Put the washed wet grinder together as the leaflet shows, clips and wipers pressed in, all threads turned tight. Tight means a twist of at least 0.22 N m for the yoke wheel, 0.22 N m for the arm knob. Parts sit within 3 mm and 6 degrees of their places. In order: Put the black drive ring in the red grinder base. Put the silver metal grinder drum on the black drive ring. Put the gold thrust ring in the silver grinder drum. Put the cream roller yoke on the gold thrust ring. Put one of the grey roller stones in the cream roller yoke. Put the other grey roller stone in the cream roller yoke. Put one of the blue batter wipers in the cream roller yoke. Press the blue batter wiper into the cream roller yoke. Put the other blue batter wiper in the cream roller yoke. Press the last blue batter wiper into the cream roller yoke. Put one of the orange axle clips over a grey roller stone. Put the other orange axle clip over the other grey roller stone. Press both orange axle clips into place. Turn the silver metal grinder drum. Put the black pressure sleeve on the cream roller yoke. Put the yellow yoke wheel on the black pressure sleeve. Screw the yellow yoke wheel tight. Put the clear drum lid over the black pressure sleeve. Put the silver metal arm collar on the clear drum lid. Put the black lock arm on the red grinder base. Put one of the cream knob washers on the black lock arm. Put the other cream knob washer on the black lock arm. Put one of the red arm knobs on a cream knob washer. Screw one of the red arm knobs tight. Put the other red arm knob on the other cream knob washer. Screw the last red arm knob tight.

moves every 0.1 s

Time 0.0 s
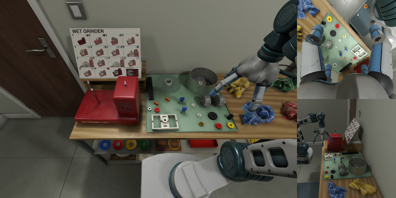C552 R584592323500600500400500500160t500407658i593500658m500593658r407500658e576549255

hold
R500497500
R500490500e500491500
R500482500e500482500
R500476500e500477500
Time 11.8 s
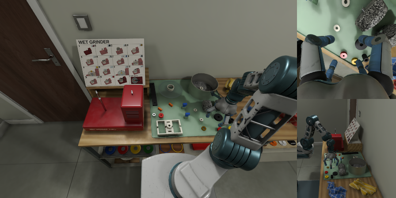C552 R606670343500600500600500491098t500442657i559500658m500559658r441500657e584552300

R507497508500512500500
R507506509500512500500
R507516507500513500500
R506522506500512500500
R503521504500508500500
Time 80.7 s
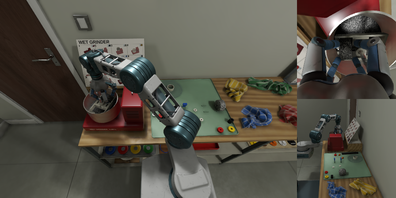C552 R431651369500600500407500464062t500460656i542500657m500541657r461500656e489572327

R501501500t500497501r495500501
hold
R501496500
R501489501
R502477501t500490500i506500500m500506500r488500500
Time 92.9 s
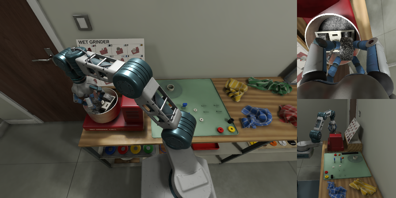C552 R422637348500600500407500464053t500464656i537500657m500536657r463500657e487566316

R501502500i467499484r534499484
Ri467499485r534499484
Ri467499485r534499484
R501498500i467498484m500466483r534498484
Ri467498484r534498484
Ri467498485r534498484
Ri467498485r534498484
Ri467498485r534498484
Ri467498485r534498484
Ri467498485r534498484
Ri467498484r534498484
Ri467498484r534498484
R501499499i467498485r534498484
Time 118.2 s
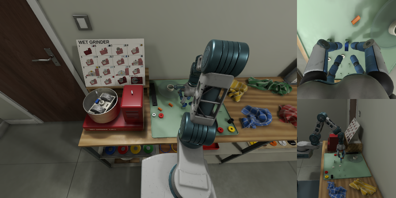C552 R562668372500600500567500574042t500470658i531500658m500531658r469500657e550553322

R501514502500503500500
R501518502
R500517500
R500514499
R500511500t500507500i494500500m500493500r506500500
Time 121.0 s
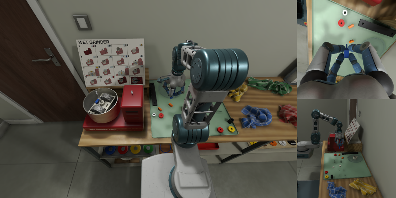C552 R532642369500600501538500592019t500482657i520500658m500519657r480500657e536548302

R446463493499481500500
R446463493499482500500
R446463493500483500500
R446463493500485500500
R446464493499486501500
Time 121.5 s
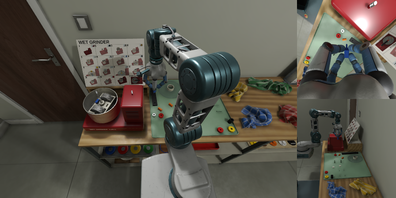C552 R504622365501600501508499600019t500482657i520500658m500519657r480500657e529548298

R446465493499487501500
R448470494500487500500
R451475494500488500500
R455486495500490500500
R458496495500491500500
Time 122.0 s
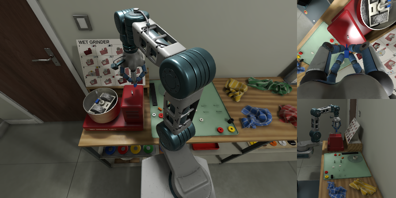C552 R478608361500600500486500599019t500482657i520500658m500519657r480500657e518548301

R454508494500490500500
R449517493500490500500
R444523493500489500500
R443525493500489501500
R447526493500490501500
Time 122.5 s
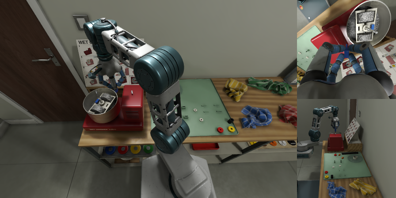C552 R452616358501600500468501595019t500482657i520500658m500519657r480500657e502551307

R454525494500492501500t500509496i483500492m501485493
R466525495500494501500
R477526497501496501500
R488531499
R494534499
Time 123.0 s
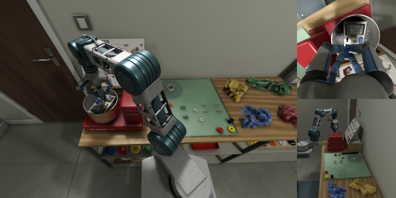C552 R435631356501600500459500591019t500482657i520500658m500519657r480500657e490556311

R498529500
R500519500
R500509500
R500503500
Ri483499491m501486493
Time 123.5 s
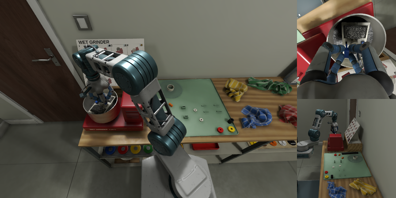C552 R434640356500600500459500591019t500482657i520500658m500519657r480500657e489557312

R501500500
hold
Ri483499491m501486493r514499493
R500500500i483499491m501486493r514499493
Ri483499491m501486493r514499493
Ri483499491m501486493r514499493
Ri483499491m501486493r514499493
Ri483499491m501486493
R500502500500498500500i483499491m501486493r514499494
R500505499500495500500i483499491m501486493r514499494
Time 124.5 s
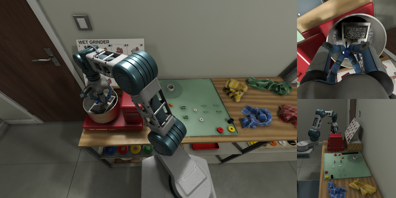C552 R434641356500600500457500590019t500482657i520500657m500519657r480500657e489557312

R500509498500495500500i483499491m501486493r514499494
R500512499500497500500i483499491m501486493r514499493
R500514500i483499491m501486493r514499493
R501516500i483499491m501486493r514499493
R501515500i483499491m502486493r514499493
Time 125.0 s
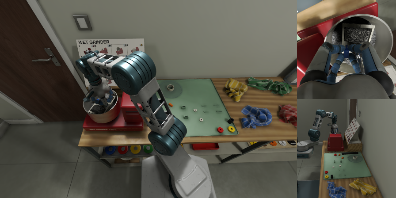C552 R435648355500600500454500589019t500482657i520500657m500519657r480500657e488558313

R501513501i483499491m502486493r514499493
R500508501t500505498i491500496m501493497r507500497
R500504501t500499500i499500500m500499500r499500500
R500501500t500498500i502500500m500502500r498500500
Rt500496500i504500500m500504500r496500500
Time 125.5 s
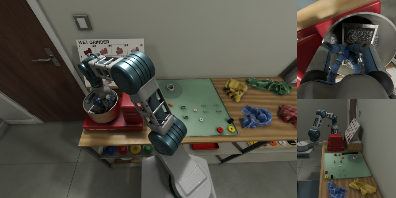C552 R435651356500600500454500589022t500479658i522500658m500520657r477500657e487559314

Rt500494500i505500500m500506500r495500500
Rt500494500i505500499m500507500r495500500
Rt500497500i505500500m500507501r498500500
Ri505500500m500506501
R500498500m500505501r501500500
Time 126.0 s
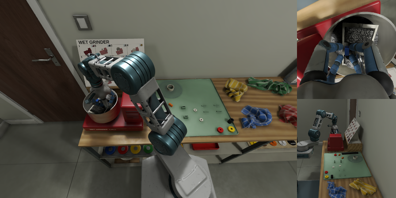C552 R435650356500600500454500589033t500474658i526500656m500526657r473500657e487559314

R500495500
R500492500
R500491500i503500501
R500492500i502500501m500499500
Ri498500501m500497500
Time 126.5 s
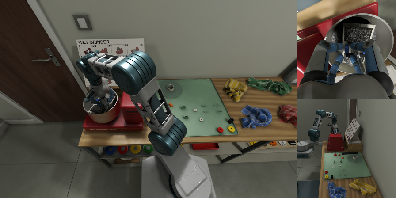C552 R435647356500600500454500589036t500474658i529500657m500528658r474500657e488558313

Ri497500500
hold
hold
R500500500500498500500t500505500i495500500m500495500r505500500
R500499500500497500500i495500500
Rt500505500i495500500m500495500r505500500
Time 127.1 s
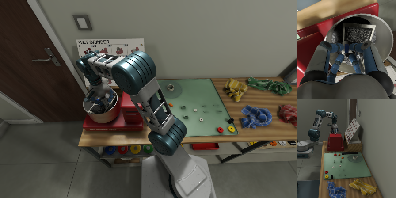C552 R435647356500600500452500588027t500477658i524500658m500523658r477500658e488558313

R500499500500499500500t500505500i495500500m500495500r505500500
Rt500505500i495500500m500495500r505500500
Rt500505500i495500500m500495500r505500500
Rt500505500i495500500m500495500r505500500
Rt500505500i495500500m500495500r505500500
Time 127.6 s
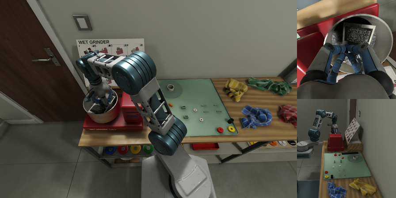C552 R435647356500600500451500587012t500485658i517500658m500516658r484500658e488558313

Rt500505500i495500500m500495500r505500500
Rt500506500i495500500m500495500r505500500
Rt500506500i494500500m500494500r506500500
Rt500506499i494500499m500494499r506500499
R500502500t500504498i496500498m500496498r504500498
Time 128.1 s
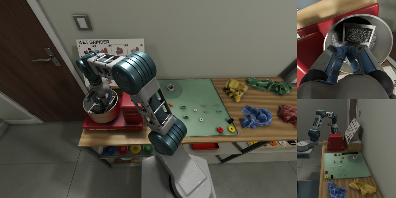C552 R435647356500600500451500587002t500490659i512500659m500511659r488500659e488558313

R500504500t500507497i491500496m500492496r509500496
R500505500
R500504500t500507497
R500504500500502500500t500510494i487500493m500487493r514500493
R500504500500504500500t500514492i481500489m500482489r519500489
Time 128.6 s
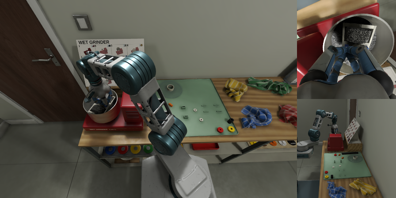C552 R434648356500600500452500588000t500491659i511500659m500510658r489500659e487558314

R500504500500504500500
R501504500499504500500m500482490
R501505500
R501506500
R501509500
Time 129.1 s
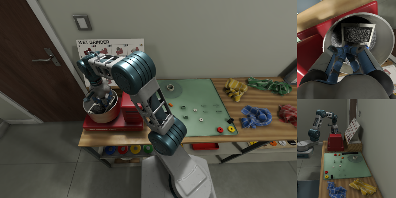C552 R434648356499600500456500590000t500491659i511500658m500509658r490500659e488558314

R500512500
R500513500
R500513500
R500514500
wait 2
R500506500
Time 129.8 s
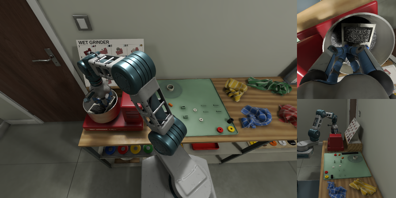C552 R434648356499600500456499590000t500491658i510500658m500509658r490500658e487558314

R500497500t500513493i483500490m500483490
R501485500500501499500t500502497i494500495m500495495r507500495
R503473500t500485499i515500499m500516499r485500499
R507464501500501500500t500473500i527500500m500531500r472500500
R511462503500502500500t500473500i528500500m500527500r476500499
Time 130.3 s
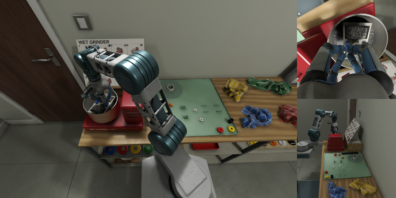C552 R436639356500600500457500590027t500477658i523500658m500523657r477500658e490556312

R518465505500503500500t500481500m500519500r481500500
R526470506500504500500
R536475508499506499500t500497500r495500500
R545478510499509499500m500501500
R552482512500511500500
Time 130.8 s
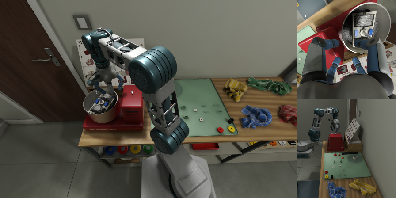C552 R451623359500600500466500594064t500459658i541500657m500541657r459500658e502552308

R558486513500512500500
R561492513500512499500
R562499514499513499500
R561506514499514499500
R560511514500514500500
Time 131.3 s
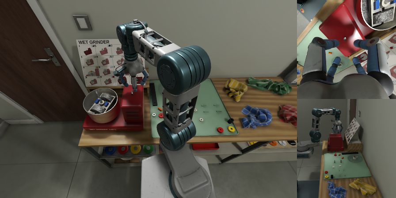C552 R482620366500600500489500599064t500459658i541500657m500541657r459500658e519549304

R554514512500513500500
R547516510500512499500
R537517508500511499500
R528519506500512500500
R524523505499519501500
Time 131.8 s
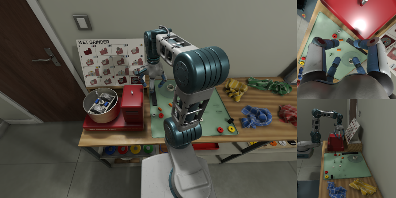C552 R505629371499600500511500599064t500459658i541500657m500541657r459500658e528548304

R525529506498528501500
R528538507497537501500
R532546507496544502500
R535550508496547501500
R536551508495548501500
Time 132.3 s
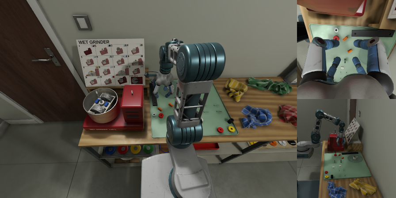C552 R520650374495600495571507570064t500459658i541500657m500541657r459500658e530550315

R534551508495547500500
R533548507495545500500
R528541506496538499500
R522532505497529499500
R515523504498518499500
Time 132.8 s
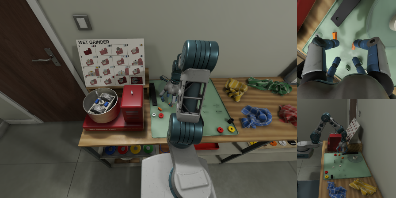C552 R535673377490599491599510504064t500459658i541500657m500541657r459500658e537558332

R510515502499509500500
R506508501500503500500
hold
R500500501
R500500501
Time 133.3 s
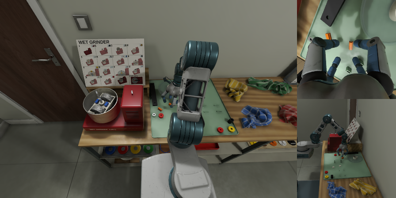C552 R538677378490599490599510496064t500459658i541500657m500541657r459500658e539560335

hold
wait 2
R496503496
R492507493500501500500
R491512492
R493515493
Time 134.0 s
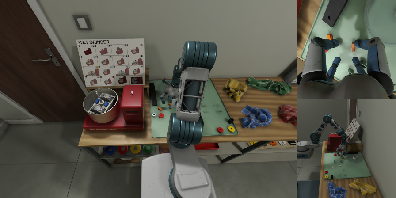C552 R536680376490599491599510495064t500459658i541500657m500541657r459500658e538560336

R496515496
R498513499
R499511500
R500509500t500506500i495500500m500494500r505500500
R500505500i490500500m500490500
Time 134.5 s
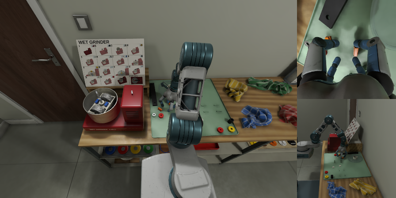C552 R535686375490599490599510495061t500460658i540500657m500540657r460500658e538563339

R500502501t500506500i494500500m500495500r505500500
Rt500506500i495500500m500495500r505500500
Ri501500500m500499500r505500500
Rt500502499i497500499m500496499r503500499
Rt500505498i490500497m500489497r508500497
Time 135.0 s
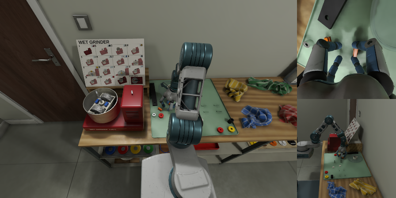C552 R535687375490599491599510495046t500469658i535500657m500534658r467500657e538564340

Rt500509496i483500494m500483493r514500494
Ri483500494
Rt500503498i485500494m500486494r507500497
Rt500493504i498500501m500500501r491500505
Rt500492504
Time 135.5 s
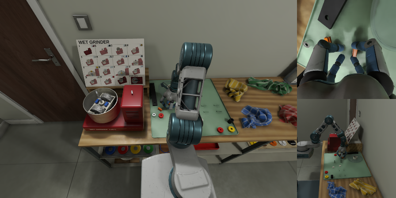C552 R535687375490599491599510495038t500475655i533500657m500532657r478500653e538564340

Ri497500500
Ri496500499m500497500
Ri495500499
R500497499m500496499
R498490498i495500499m500495499
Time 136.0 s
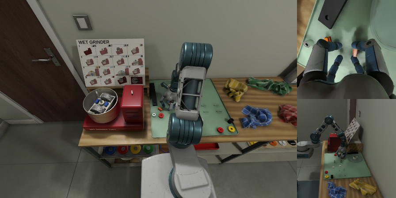C552 R535686375490599491599510495045t500469658i533500658m500534659r470500658e538563339

R494479498i494500499
R489469497501502499500i494500498m500494498
R483459494501504498500
R477452491501506497500i494500498m500493498
R473447490502506496500m500493498
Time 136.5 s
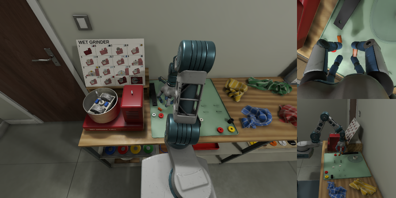C552 R528669373492599493599508490045t500469658i533500658m500533658r470500658e531554325

R471446489502507496500i493500498
R470445489502507497500i493500497m500492497e485488456
R469446489501507497500e488492460
R468448489501506497500i493500497m500491497
R466451488502505497500i492500497
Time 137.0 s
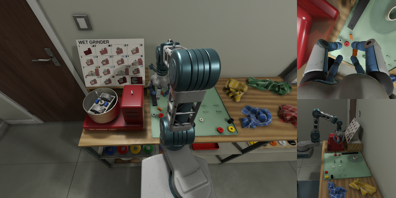C552 R512641367497600498598502478044t500469658i533500658m500533658r470500658e523548302

R466457488m500491497
R467466488500499498500i491500497
R465472488500495499500
R457473486500491499500m500490496
R451475483500488500500
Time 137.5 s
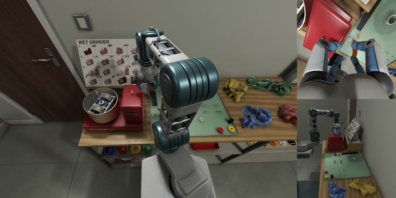C552 R494623360500600501599500483044t500469658i533500658m500532658r470500658e517548293

R446480481499485500500i490500497
R444488481499485500500
R443497480500485500500m500490497
R443506480500486501500i489500497
R443513480500487501500m500489497
